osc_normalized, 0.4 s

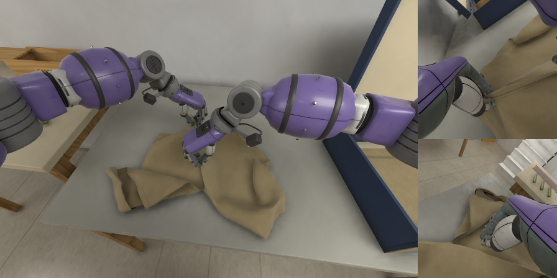R 435 24 103, 0 0 -100, -15 99 0, 0, tips 14 45 124, 21 52 126, 5 51 125, -12 51 121. L 592 50 103, 0 0 -100, -15 99 0, 0, tips 16 -41 123, 22 -57 125, 4 -57 124, -13 -53 122. Base. Head 0 50. Camera 173 0 516, 64 0 -77, 0 -100 0

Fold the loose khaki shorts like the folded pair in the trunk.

[-0.044, -0.016, 0.014, 0.000, 0.000, 0.000, 0.99, -0.003, -0.053, 0.019, 0.005, 0.044, 0.014, -0.004, 0.039, 0.011, -0.003, 0.038, 0.003, -0.050, -0.006, 0.022, 0.000, 0.000, 0.000, 1.00, 0.000, 0.000, 0.000, 0.000, 0.000, 0.000, 0.000, 0.000, 0.000, 0.000, 0.000, 0.000, 0.000, 0.000, 0.000, 0.000, 0.000]
